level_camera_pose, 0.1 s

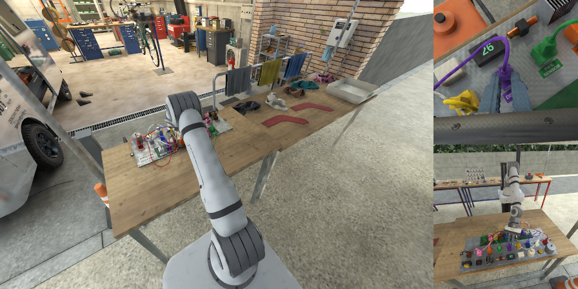R -242 647 834, -3 78 62, 100 0 6, 13. Base. Camera 708, 0 70 72, 100 0 0
R439662459497578562600500506013 B500500500

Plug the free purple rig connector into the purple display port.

R439667459497579562600500506000
